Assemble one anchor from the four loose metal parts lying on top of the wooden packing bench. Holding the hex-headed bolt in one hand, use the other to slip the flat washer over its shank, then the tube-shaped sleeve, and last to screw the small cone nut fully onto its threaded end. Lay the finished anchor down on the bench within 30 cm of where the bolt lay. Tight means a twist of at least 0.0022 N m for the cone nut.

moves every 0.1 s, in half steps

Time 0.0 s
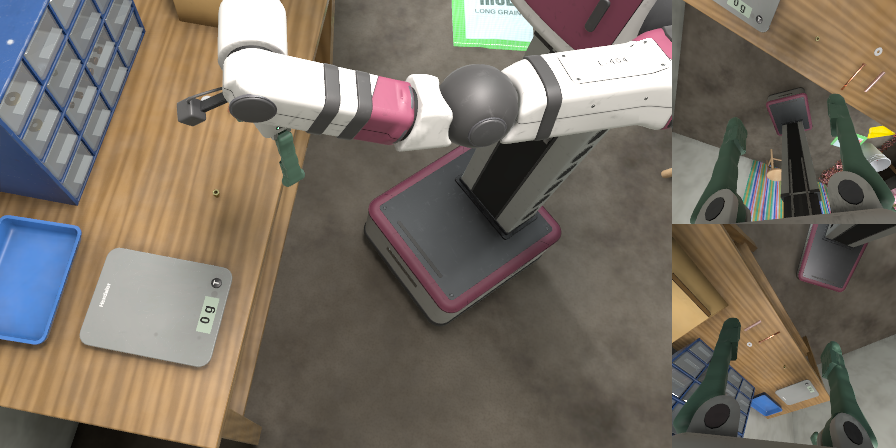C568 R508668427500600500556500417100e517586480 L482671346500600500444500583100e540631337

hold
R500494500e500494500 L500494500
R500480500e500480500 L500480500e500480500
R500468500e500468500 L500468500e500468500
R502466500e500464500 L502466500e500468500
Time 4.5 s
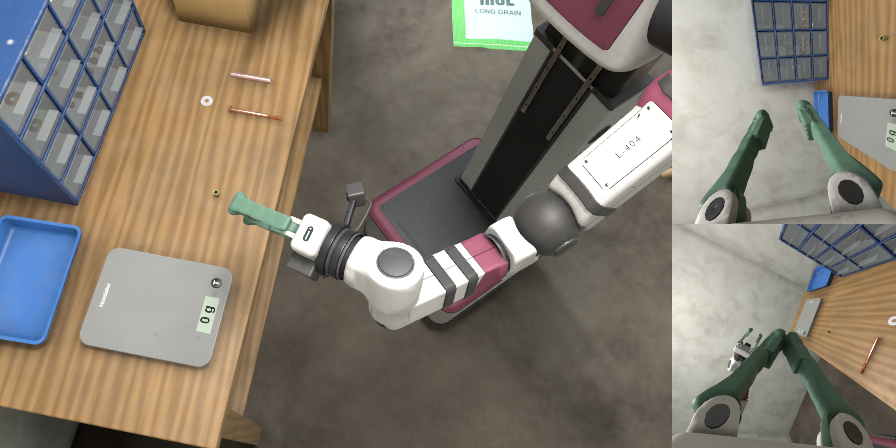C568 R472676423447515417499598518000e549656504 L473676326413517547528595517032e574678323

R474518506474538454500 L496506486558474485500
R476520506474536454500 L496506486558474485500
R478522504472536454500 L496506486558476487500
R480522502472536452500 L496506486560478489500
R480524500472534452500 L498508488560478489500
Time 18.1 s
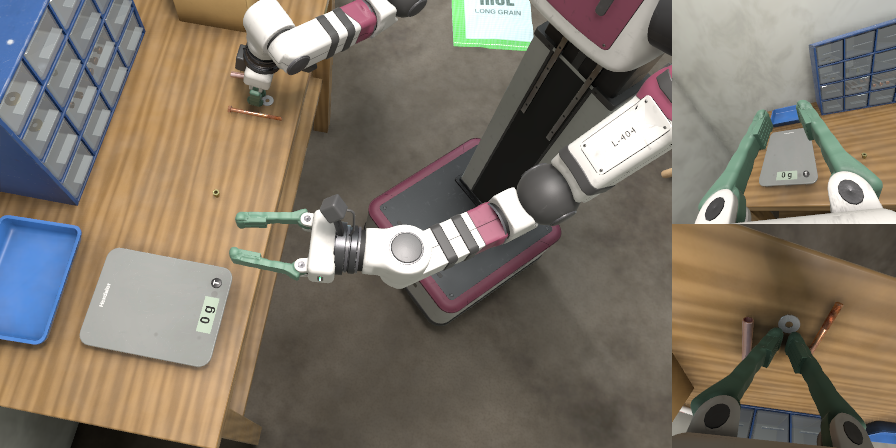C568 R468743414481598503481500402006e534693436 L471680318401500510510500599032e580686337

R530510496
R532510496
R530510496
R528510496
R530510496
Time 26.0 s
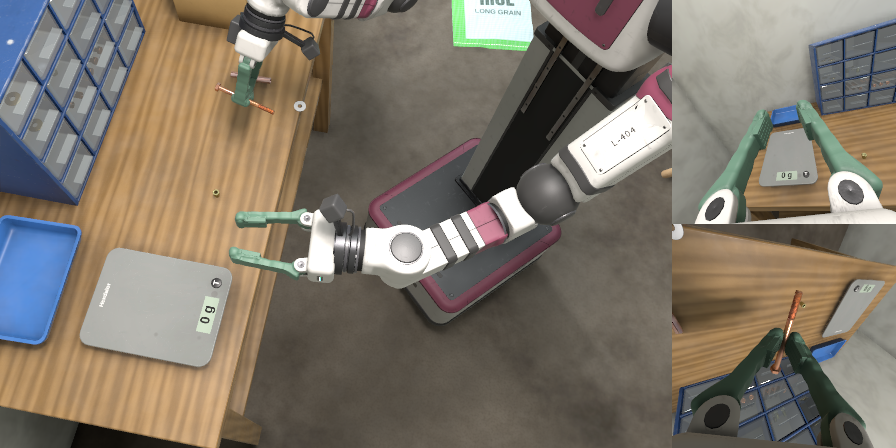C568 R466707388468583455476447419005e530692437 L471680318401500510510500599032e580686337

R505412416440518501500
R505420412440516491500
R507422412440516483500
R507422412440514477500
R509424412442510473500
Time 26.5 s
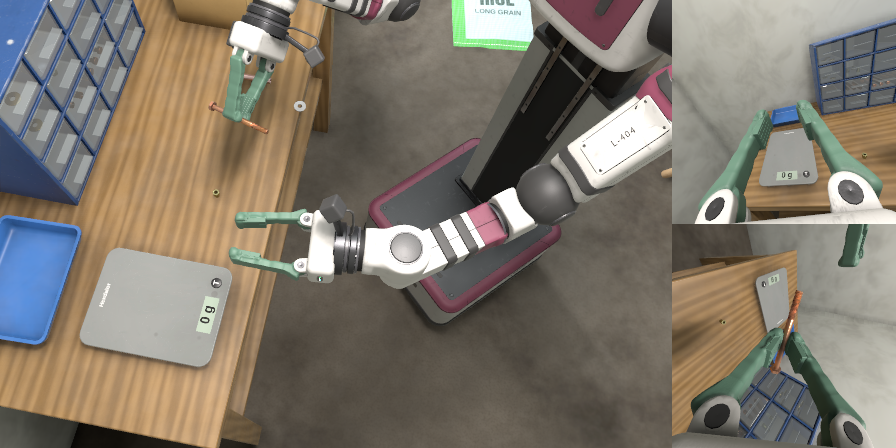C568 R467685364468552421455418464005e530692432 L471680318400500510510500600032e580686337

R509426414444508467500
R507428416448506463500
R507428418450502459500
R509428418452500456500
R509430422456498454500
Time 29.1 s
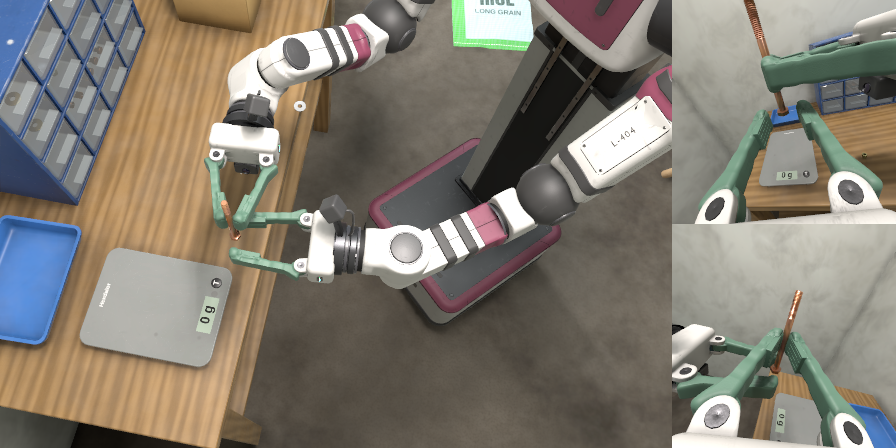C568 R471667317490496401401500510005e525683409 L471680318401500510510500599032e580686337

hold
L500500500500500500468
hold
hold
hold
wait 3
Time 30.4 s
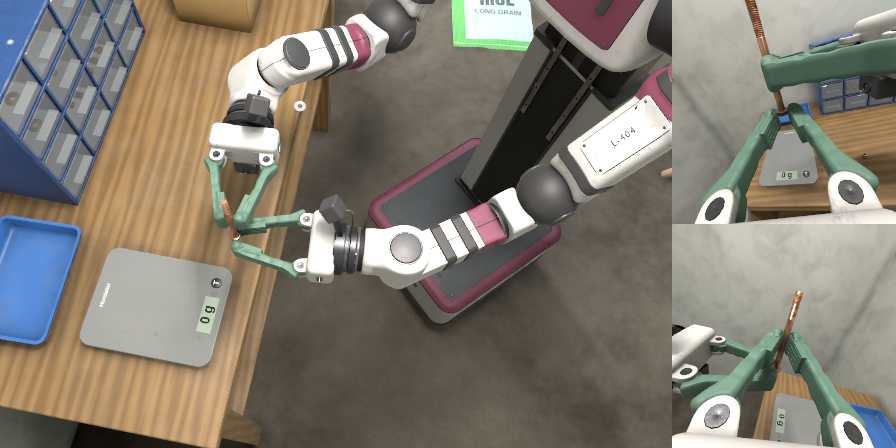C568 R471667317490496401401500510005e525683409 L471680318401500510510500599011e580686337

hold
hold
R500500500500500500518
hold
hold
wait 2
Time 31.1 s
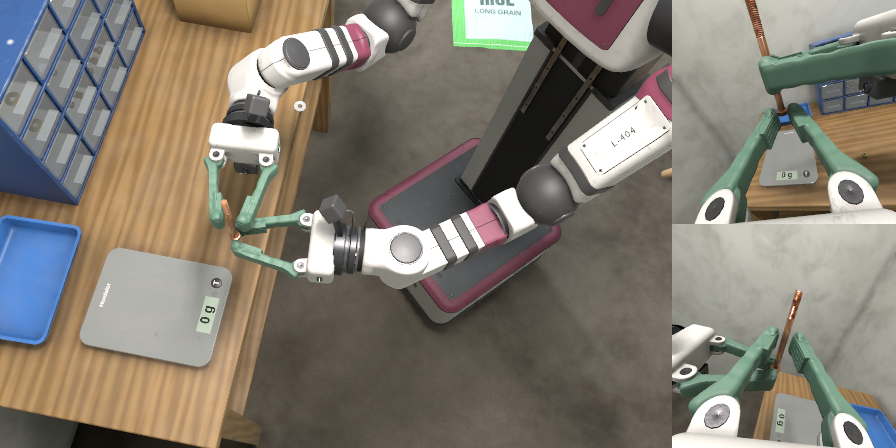C568 R471667317490496401401500510020e525683409 L471680318401500510510500599011e580686337

hold
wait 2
R502500502
hold
R502500512
R504500532
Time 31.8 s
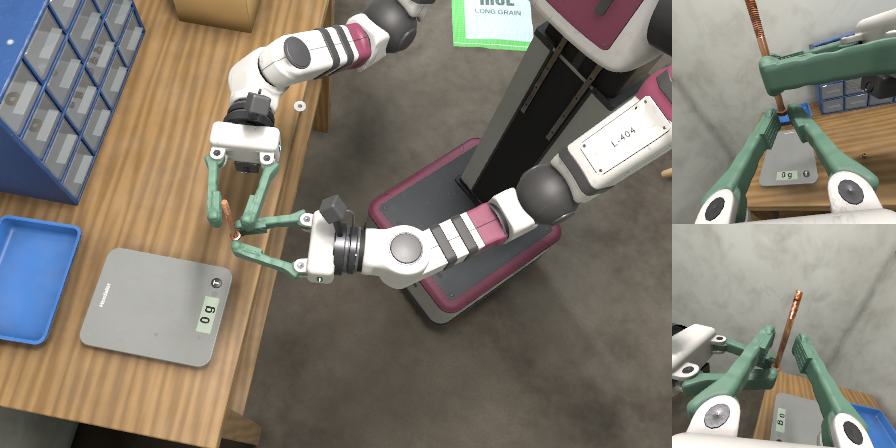C568 R472667318490496401401500510024e526684410 L471680318401500510510500599011e580686337

R505502552502502502492
R501506562502504504500
R495520564510510516500
R483540564520522532500
R473552564530530542500
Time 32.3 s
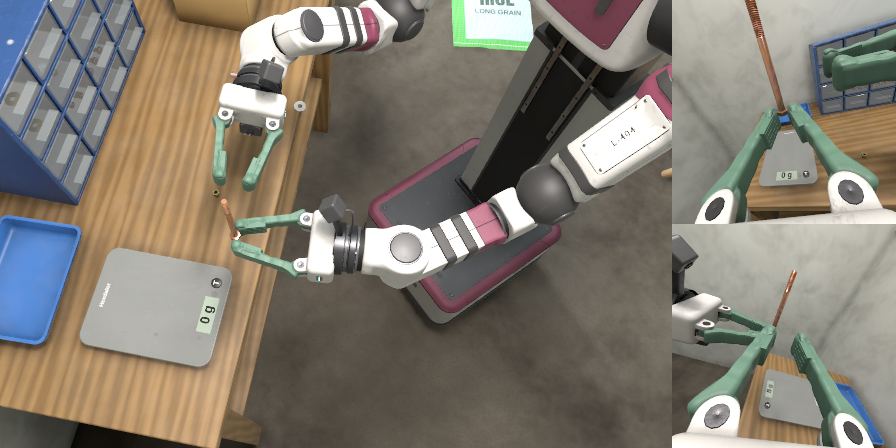C568 R470672335480503402403485519018e531690420 L471680318401500510510500599011e580686337

R469554568534532546500
R465552572538532546500
R463548576542532544500
R463546576544532542500
R463544576546530540500
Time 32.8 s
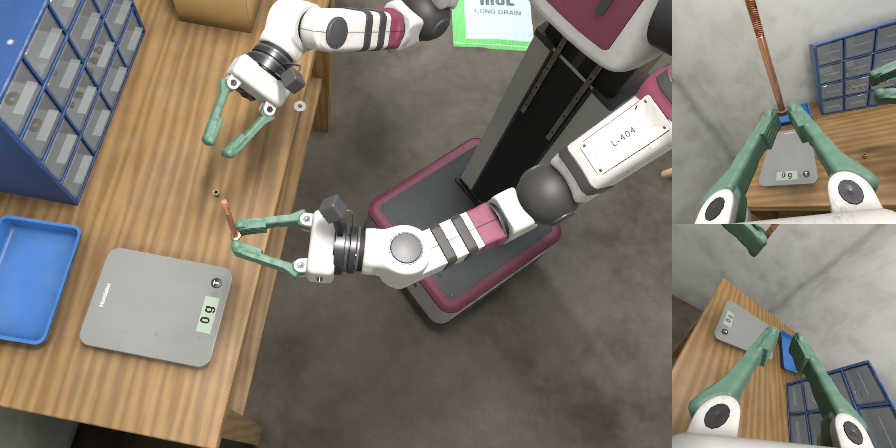C568 R461686355448523418427439530016e543694424 L471680318401500510510500599011e580686337

R465542574550526537500
R465542572552524535500
R467540568554522533500
R471536566558520533500
R477534562560518531500
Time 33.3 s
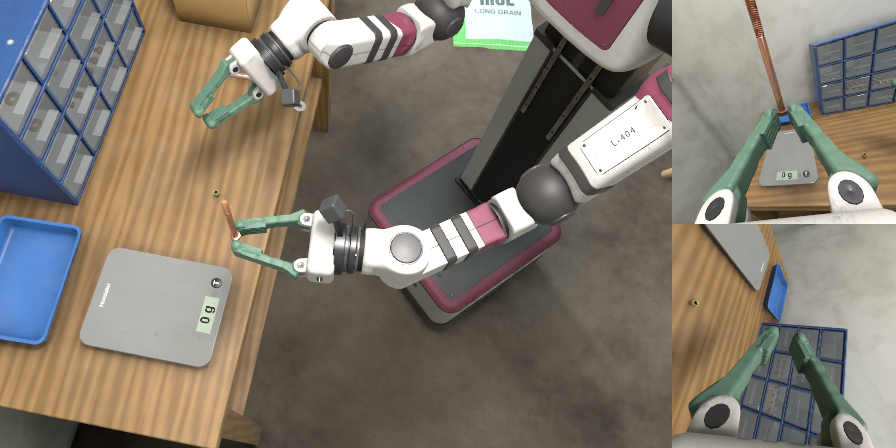C568 R452697375423535447457410503016e549695425 L471680318401500510510500599011e580686337

R483534558560514527500
R489532554562510525500
R495530552564508523500
R501528550562508521500
R506526546562506521500
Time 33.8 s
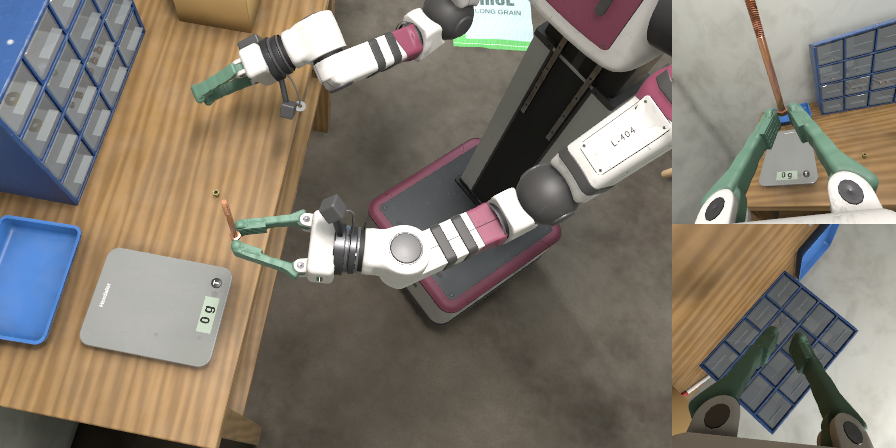C568 R449706390410538477477415452016e553695426 L471680318401500510510500599011e580686337

R514524544564502519500
R520522542566502517500
R526522540564502515500
R532522538564498515500
R540520534564496515500
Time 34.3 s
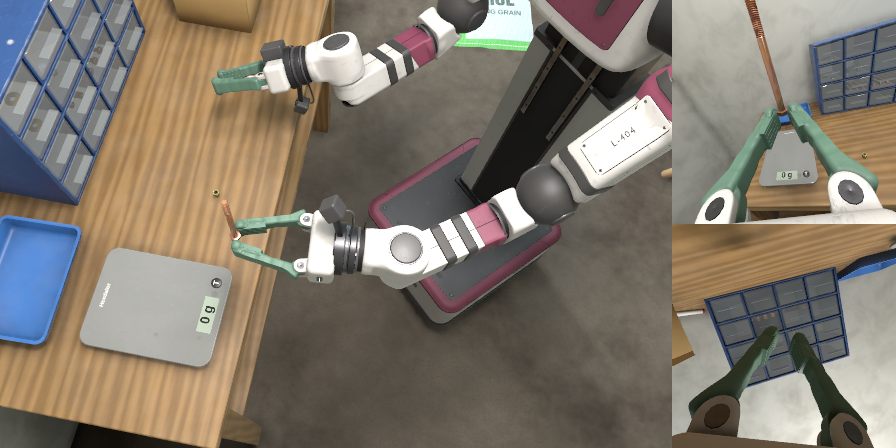C568 R455713402405530500487457411016e560696431 L471680318401500510510500599011e580686337

R546518532564496515500
R550518527564496515500
R556518523566494515500
R560516519566492515500
R564516515564490515500
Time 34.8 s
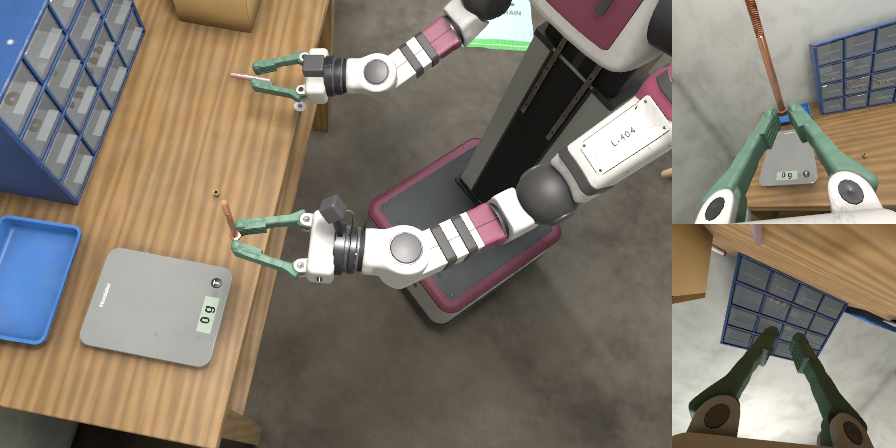C568 R470718409401513509494517402016e571695438 L471680318401500510510500599011e580686337

R566518509562488515500
R568520503564484513500
R568524499564484513500
R564528495564484513500
R558532491564484509500
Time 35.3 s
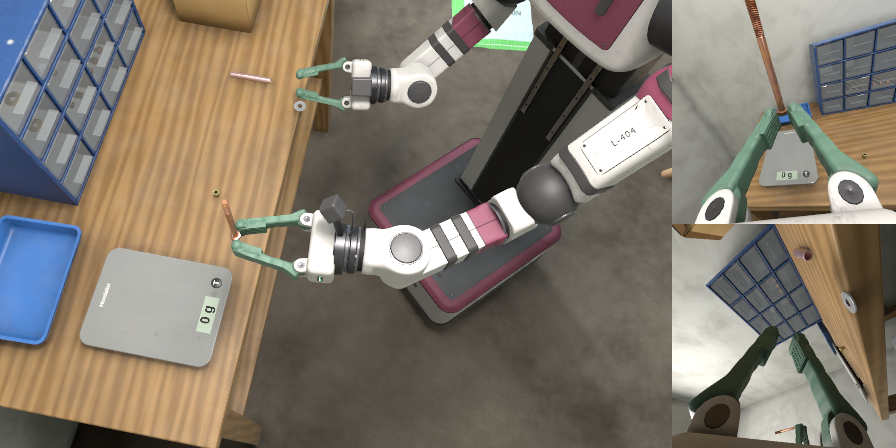C568 R489725409400498498500571429016e581692443 L471680318401500510510500599011e580686337

R550540489564484507500
R538546488566486507500
R524550488566490505500
R510548490560494503500
R498544494552496503500
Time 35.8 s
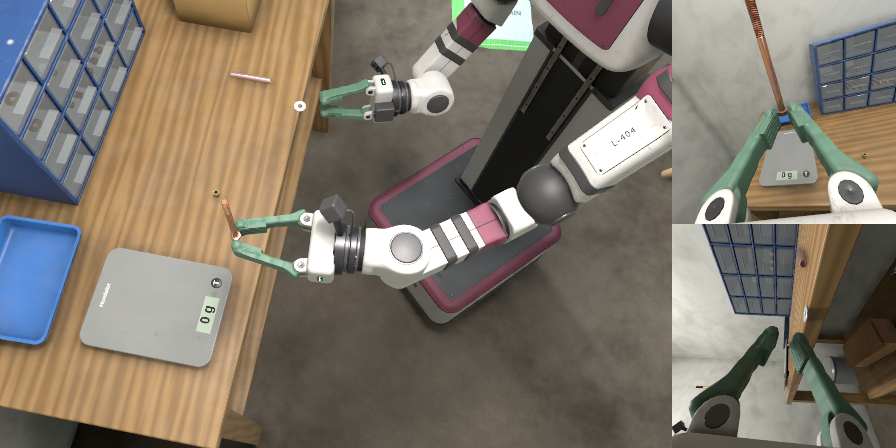C568 R499737406401498486501599483016e579693444 L471680318401500510510500599011e580686337

R486534498536498502500
R476520504
R474510506502500498500
R480506504
R488504502
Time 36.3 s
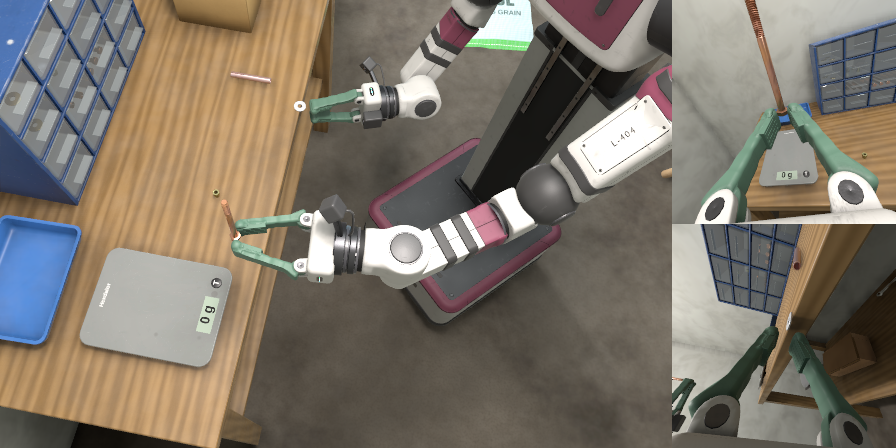C568 R494743407401500484500600500016e570695444 L471680318401500510510500599011e580686337

R496502502500500500500
R500500500
hold
hold
R498500500
R492500500
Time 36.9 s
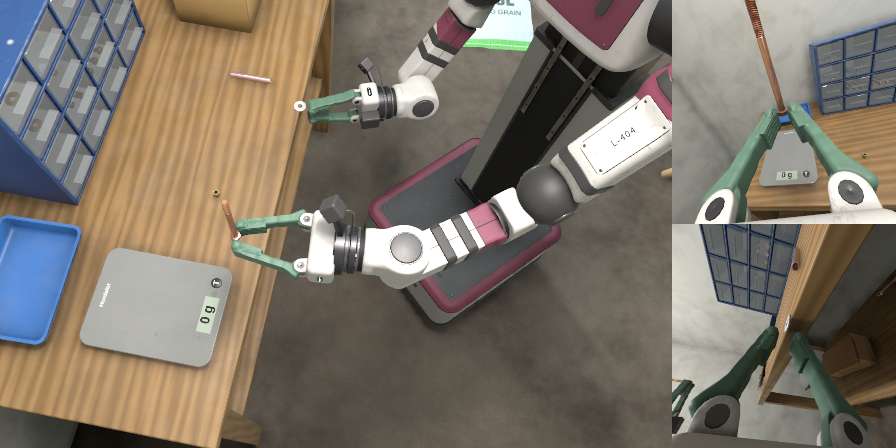C568 R493743407401500484500600500016e569695444 L471680318401500510510500599011e580686337

R490500500
R490500500
R490500500
R490500502
R492500502
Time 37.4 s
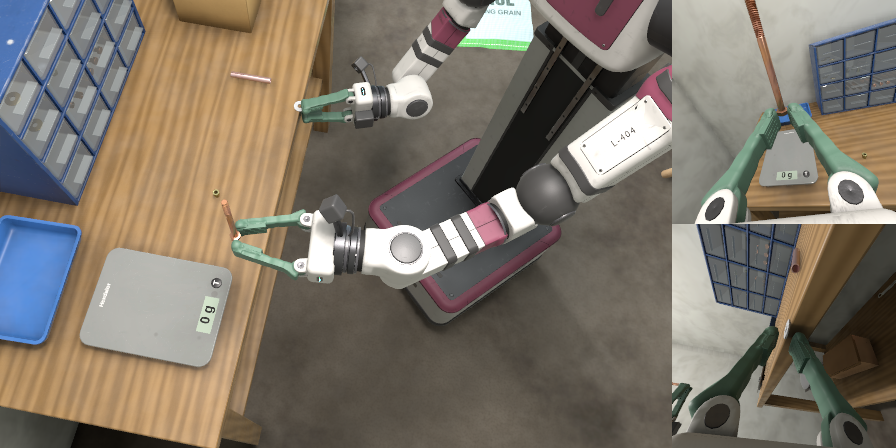C568 R490743407401500484500600500016e567695444 L471680318401500510510500599011e580686337

R492500502
R490498502
R500500500
hold
hold
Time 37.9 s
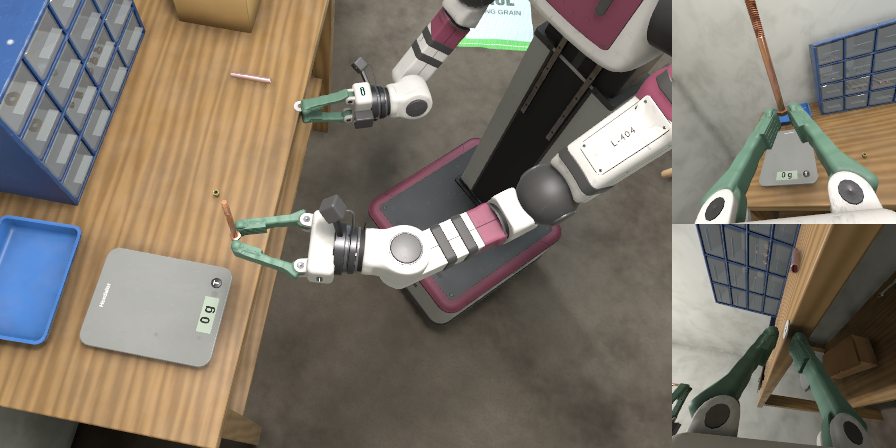C568 R490744407401500484500600500016e567695444 L471680318401500510510500599011e580686337

hold
hold
hold
R500498502500500500484
hold
hold
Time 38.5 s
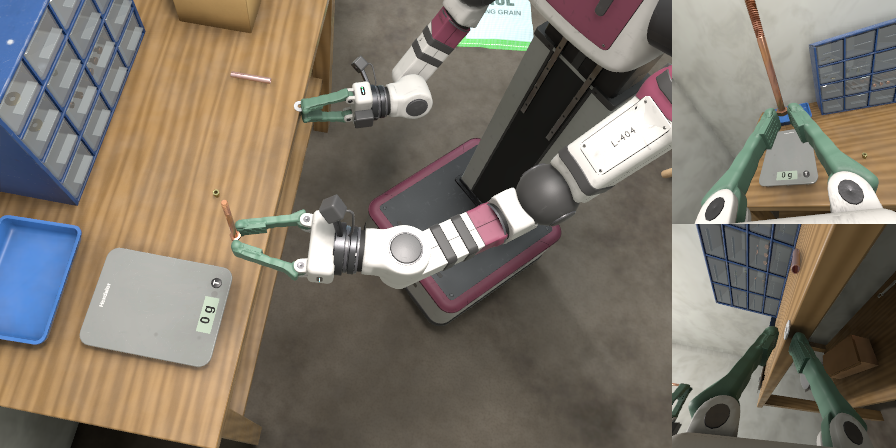C568 R490743407401500484500600500016e567695445 L471680318401500510510500599011e580686337

hold
hold
hold
hold
hold
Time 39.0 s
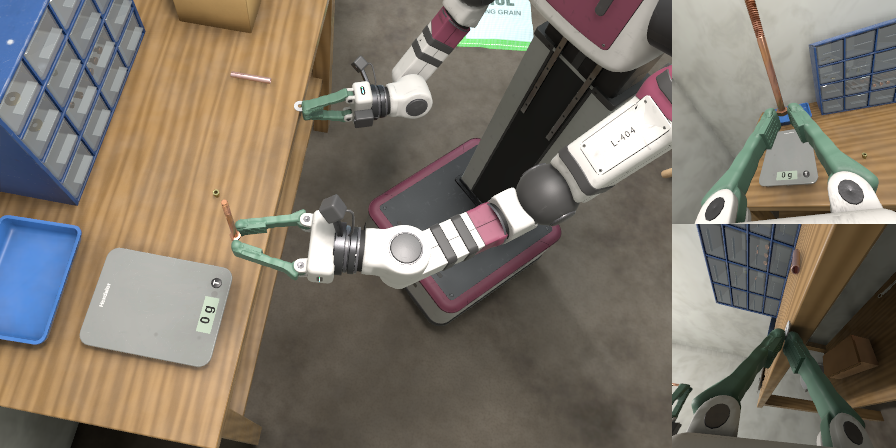C568 R490743407401500484500600500001e567695445 L471680318401500510510500599011e580686337

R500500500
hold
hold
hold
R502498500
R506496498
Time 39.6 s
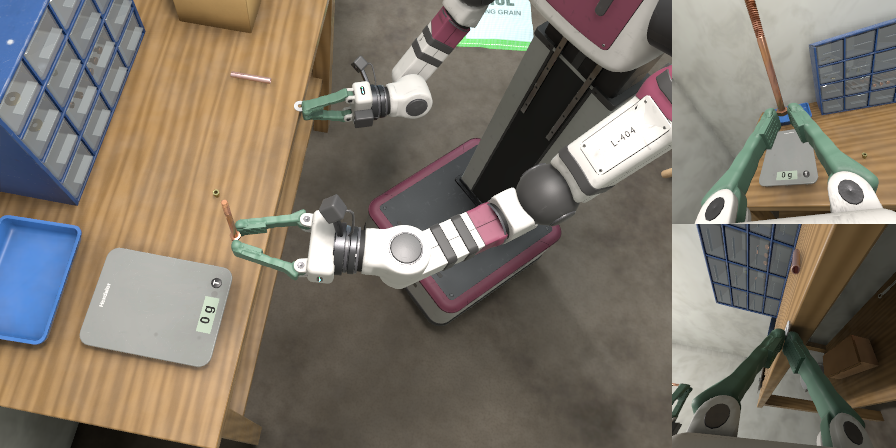C568 R490743407401500484500600500000e567695445 L471680318401500510510500599011e580686337

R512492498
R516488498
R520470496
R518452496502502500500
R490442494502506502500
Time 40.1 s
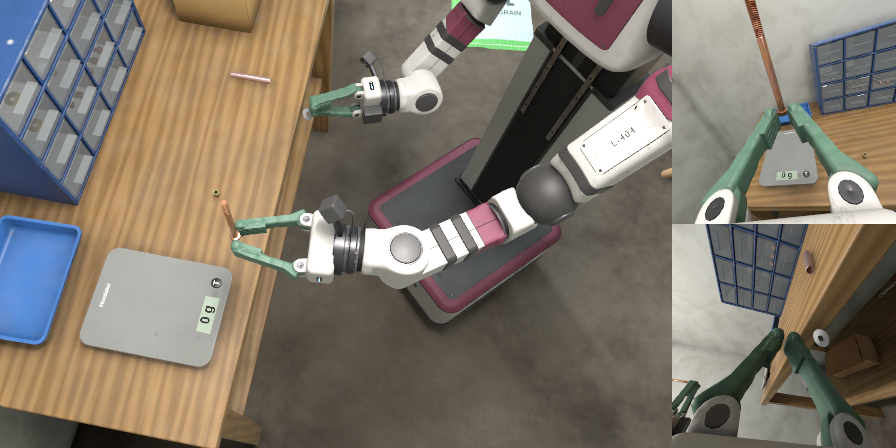C568 R494736406401501485501600500002e577693446 L471680318401500510510500599011e580686337

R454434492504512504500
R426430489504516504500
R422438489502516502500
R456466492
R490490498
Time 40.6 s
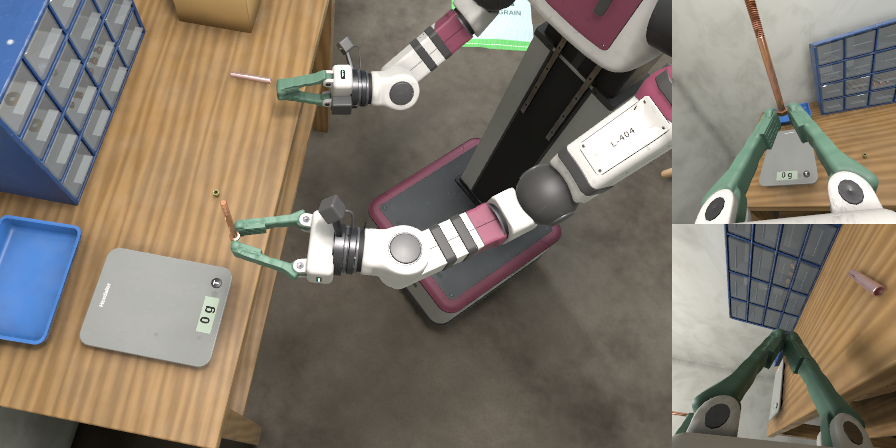C568 R479721404400499496499600503000e574694441 L471681318401501510510500600011e580686337

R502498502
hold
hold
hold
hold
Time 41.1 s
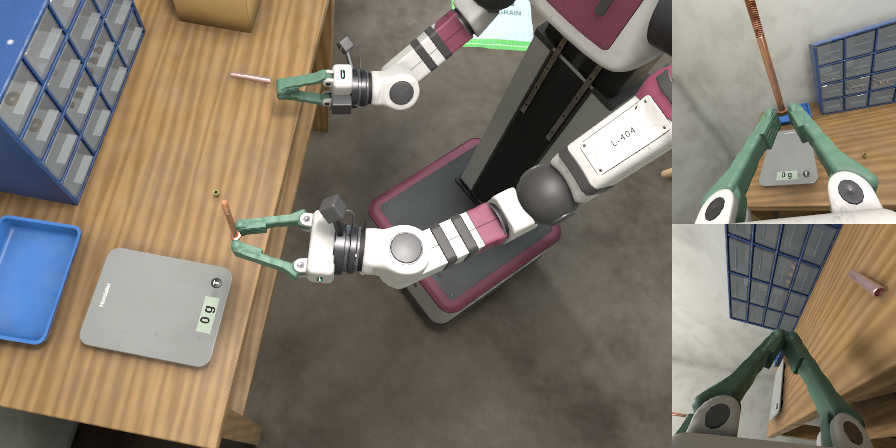C568 R479721404400499496499600503000e574694441 L471680318401500510510500599011e580686337

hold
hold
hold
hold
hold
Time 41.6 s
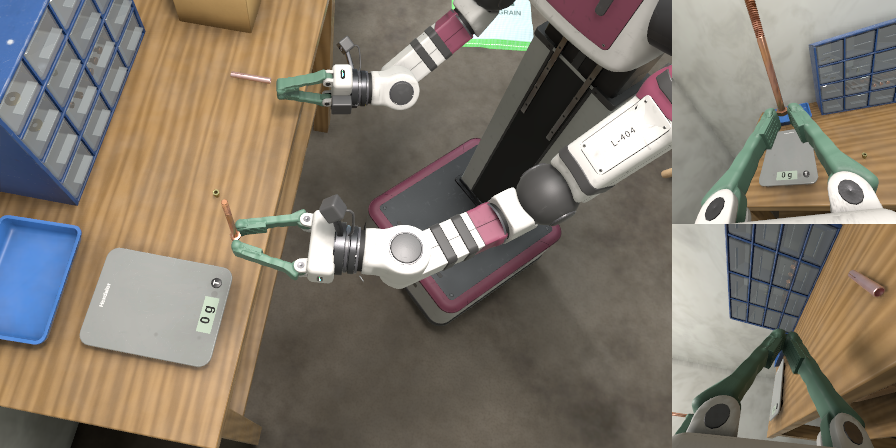C568 R479721404400499496499600503000e574694441 L471680318401500510510500599011e580686337

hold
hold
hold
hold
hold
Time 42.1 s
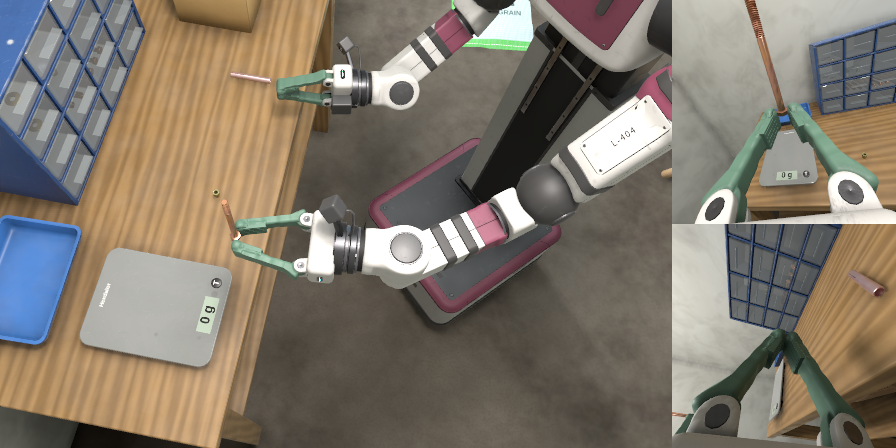C568 R479721404400499496499600503000e574694441 L471680318401500510510500599011e580686337

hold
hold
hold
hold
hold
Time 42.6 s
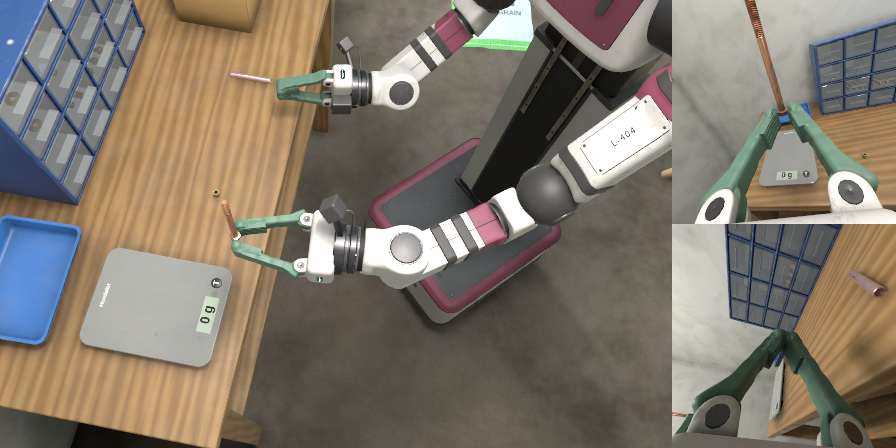C568 R479721404400499496499600503000e574694441 L471680318401500510510500599011e580686337

hold
R500504500508498494536 L510516504504506494500
R500508502516496488500 L522532506506514488500
R504512500526490484500 L538548510510520482500
R506514498534484480500 L550564513514526474500
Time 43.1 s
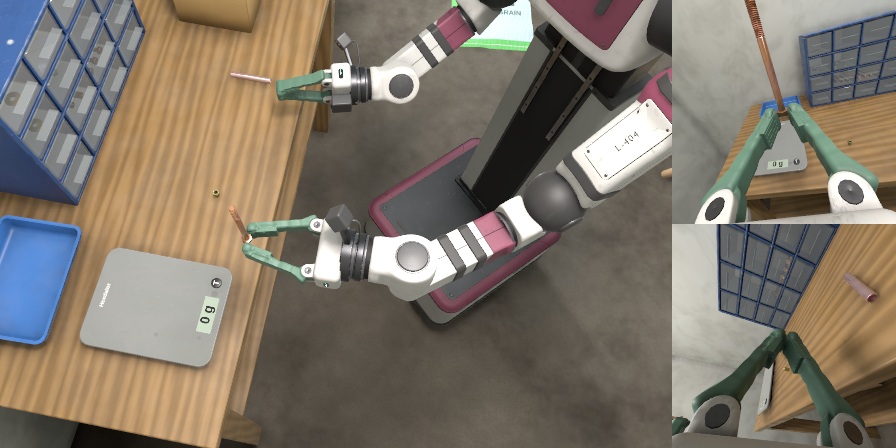C568 R479722404401508493507599515000e576693443 L476687319402508519519494598011e583687334

R512512492540476480500 L562578515516530462500
R518512488546466480500 L572588517518532452500
R524510486548458486500 L578588519515532448500
R528506484546454492500 L580586519515528446500
R530508484542452496500 L580580519513524442500
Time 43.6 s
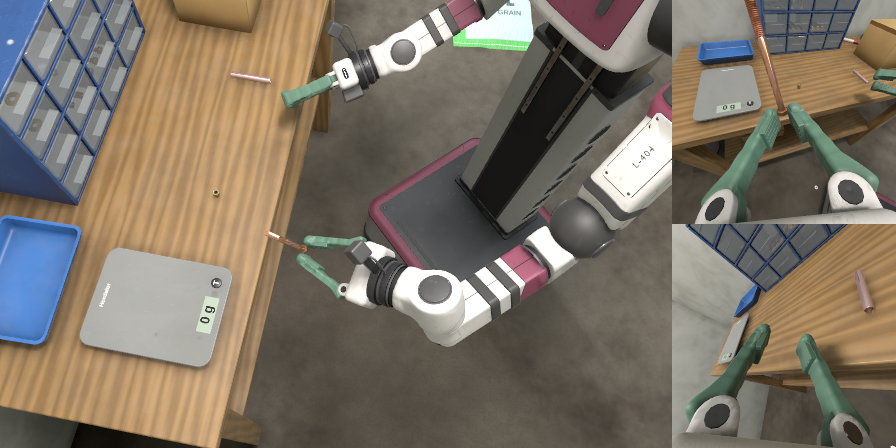C568 R484725401410531469509582557036e582691449 L496710324423542548536467587011e591687325

R532510486540452500500 L578572519511522442500
R526510490530462502500 L564554513508516454500
R518508494520472502500e500496512 L546536510506512466500
R516508498516476502500e506498502 L538530508504508472500
R516508496516476504500 L538528508504508474500
